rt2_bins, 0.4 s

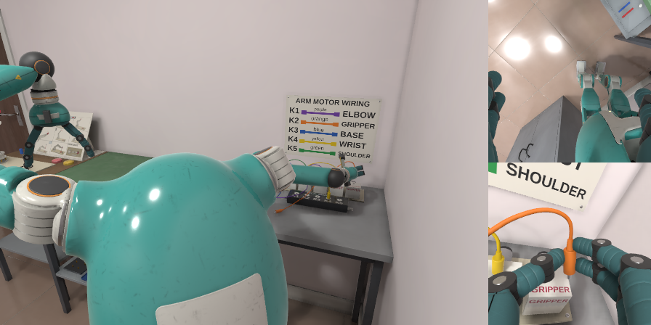R 312 -807 956, 44 -87 -22, -77 -49 41, 6, tips 0 -12 145, 12 10 146, -12 11 146. L 366 244 1180, 0 0 -100, 0 -100 0, 126, tips 0 75 145, 12 -74 147, -12 -74 147. Base. Camera -541 104 1453, 85 -39 -36, -42 -91 -1

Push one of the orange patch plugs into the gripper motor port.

0 137 117 120 126 80 157 255 128 128 128 128 128 128 128 128 128 128 128 128 128 128 128 0 128 128 128 128 128 128 128 128 128 128 128 128
